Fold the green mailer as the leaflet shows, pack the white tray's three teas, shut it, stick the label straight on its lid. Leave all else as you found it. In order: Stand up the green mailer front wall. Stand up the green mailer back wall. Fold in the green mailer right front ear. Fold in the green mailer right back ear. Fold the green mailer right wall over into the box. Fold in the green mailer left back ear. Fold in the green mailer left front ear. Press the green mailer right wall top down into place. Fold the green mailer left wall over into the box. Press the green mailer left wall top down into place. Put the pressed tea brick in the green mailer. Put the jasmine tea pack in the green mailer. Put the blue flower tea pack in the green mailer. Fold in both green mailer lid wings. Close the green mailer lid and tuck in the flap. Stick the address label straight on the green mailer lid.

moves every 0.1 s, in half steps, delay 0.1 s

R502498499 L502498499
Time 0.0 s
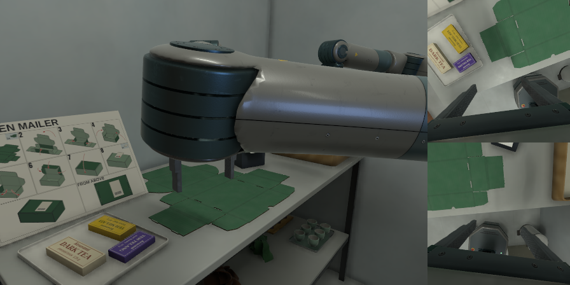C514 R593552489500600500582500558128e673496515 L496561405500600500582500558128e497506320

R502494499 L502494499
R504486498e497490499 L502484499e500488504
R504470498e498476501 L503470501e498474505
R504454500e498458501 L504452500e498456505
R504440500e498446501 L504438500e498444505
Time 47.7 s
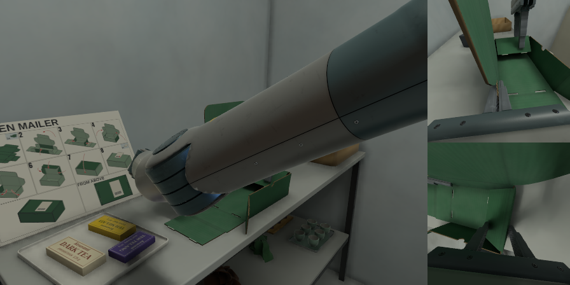C514 R550589480483597484564523573050e640490498 L498593463558554561575496434002e494532346

R505536497528502479500e427496488
R509526500530502494500
R511514504531500513493
R515504504532500529500
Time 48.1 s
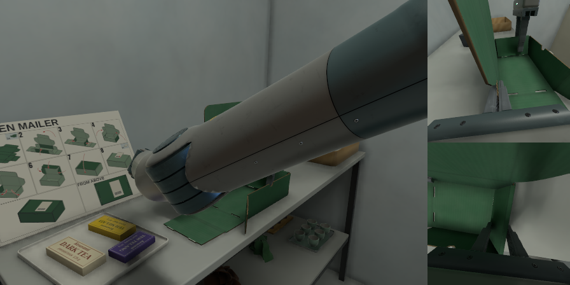C514 R551594481493600500567505574040e631488496 L498593463558554561575496434003e494532346

R517498503534500537490 L503496501
R517496503535502538500
R516494501532500538490
R513496500524500526490
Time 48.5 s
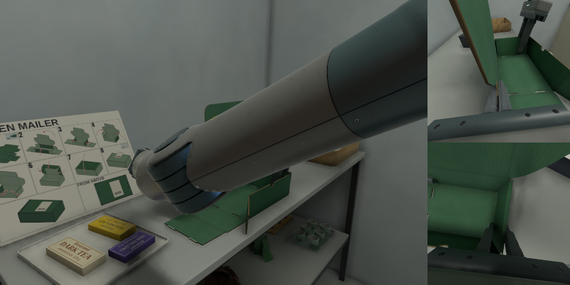C514 R553594482476595518567502574028e639491498 L499592463558554561574496433002e494532347

R511498499513498513490
R508500498506498504490
R506500499504498498490
R505500497504498498491
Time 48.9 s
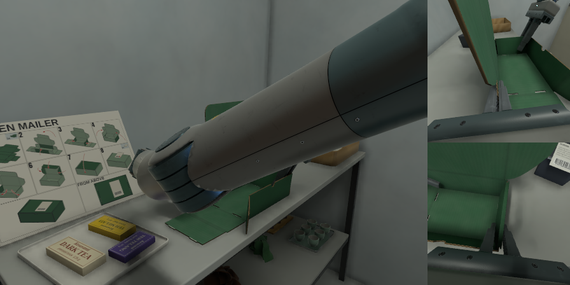C514 R554593482464589527567504574018e646495498 L499592463558554561574495433003e494532347

R504500498503500496492
R503500496501500497493
R503500496501498497495
R502500495500498500495
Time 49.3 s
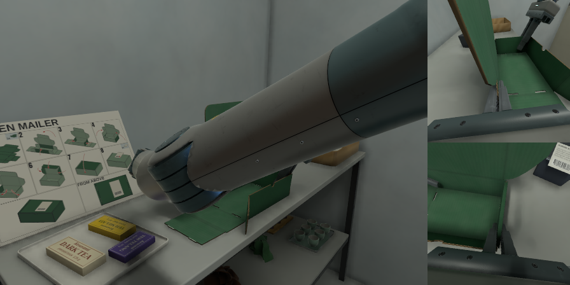C514 R555593482465589529567502574010e646495498 L499592463558554561574495433003e494532347

R502500495500498500495
R502500495498498501500
hold
L496498500501496502527
